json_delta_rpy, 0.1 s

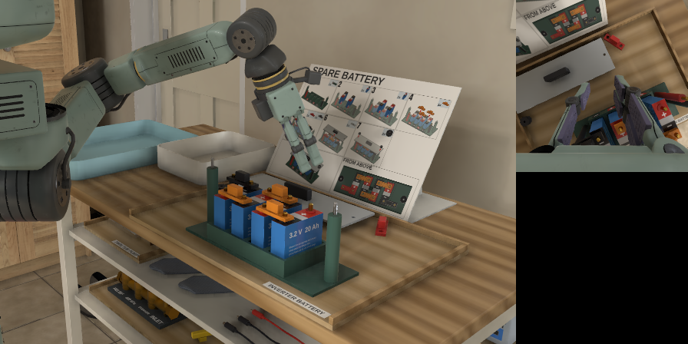R 704 -107 159, 38 -18 -91, -43 -90 0, 40. Base. Camera -85 -820 471, 65 69 -31, 73 -68 2

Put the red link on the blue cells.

{"arm": {"position": {"x": 14.5, "y": -11.4, "z": -5.3}, "rotation": {"roll": -0.2, "pitch": 0.0, "yaw": -3.7}}}
